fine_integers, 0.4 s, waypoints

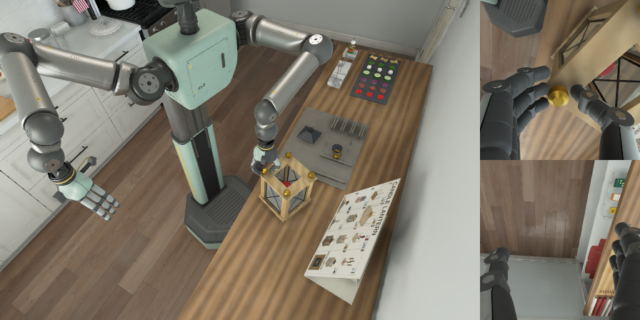R 201 -593 423, 1 0 -100, 91 41 1, 126, tips 0 -75 145, 23 74 147, 0 74 147, -23 74 147. L 427 -29 220, 0 0 -100, 88 47 0, 26, tips 0 22 145, 23 -21 146, 0 -21 147, -23 -21 146. Base. Camera 864 -557 1188, -45 40 -80, 72 69 -6
20138,-59312,42342,17056,26315,42,12610,0,-7533,14508,2303,7365,14673,0,7365,14673,-2303,7366,14673,42669,-2927,22042,16133,26930,27,2615,0,2249,14497,2303,-2086,14629,0,-2137,14686,-2303,-2111,14624,0,0,0

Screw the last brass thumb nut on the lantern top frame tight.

20101,-59342,42313,17054,26316,32,12610,0,-7528,14510,2303,7360,14675,0,7360,14675,-2303,7360,14675,42202,-3514,22107,1752,31286,22,2627,0,2239,14504,2303,-2095,14624,0,-2124,14691,-2303,-2166,14621,8,15,4
